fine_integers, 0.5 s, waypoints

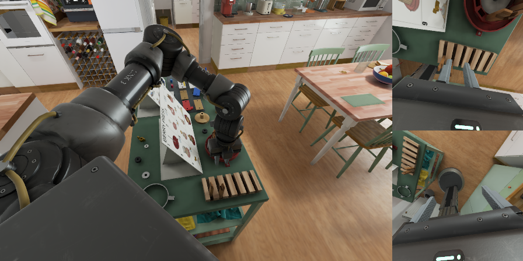R 321 -215 494, 0 0 -100, 0 -100 0, 110. L 467 202 170, 1 -1 -100, 75 -66 1, 28. Base. Head 38 46. Camera 113 50 735, 54 43 -72, 62 -78 0
32138,-21545,49432,-31402,29,2,11000,46678,20228,16967,28526,12995,40,2803,0,0,0,6698,8106

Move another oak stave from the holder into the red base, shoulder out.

32134,-21597,49412,-31398,30,-7,11000,41342,15158,13169,28532,13162,-26,2803,3,0,-4,6694,8106
